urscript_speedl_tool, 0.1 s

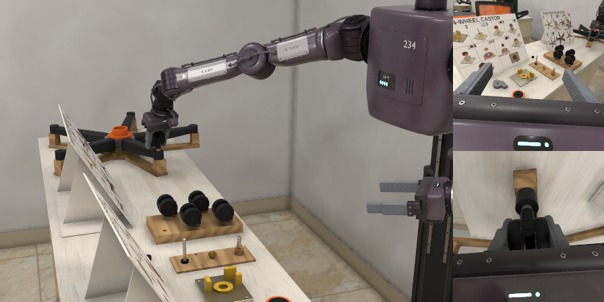R -239 627 2010, -21 93 29, -81 -1 -58, 49. L 294 455 1111, -90 15 41, 42 2 91, 110. Base. Camera 735, 0 31 95, 100 0 0

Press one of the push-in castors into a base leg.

speedl(in_tool([-0.001, -0.001, 0.004, 0.00, 0.00, 0.00]), a=5) # right
rq_move(101) # right
speedl(in_tool([-0.001, -0.001, -0.006, 0.00, 0.00, 0.00]), a=5) # left
rq_move(0) # left
set_base([0.000, 0.000, 0.00])
